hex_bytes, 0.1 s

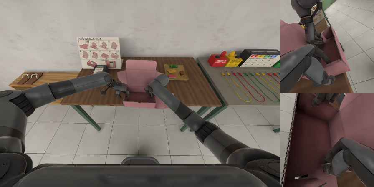R 84 615 473, 23 97 -2, -74 19 65, 0, tips 10 32 123, 23 43 122, 6 45 64, -14 43 55. L -120 577 436, 4 100 0, -98 4 -17, 21, tips 17 -17 124, 25 -67 125, 6 -43 75, -13 -40 66. Base. Head 0 52. Camera 1426, 0 78 63, 100 0 0

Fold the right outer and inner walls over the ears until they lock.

800800800800800800FFF8008008008008008008008008008008008007F47EC7FB8037FD886D988007EC8007FE814800800800800800800800800800800800800
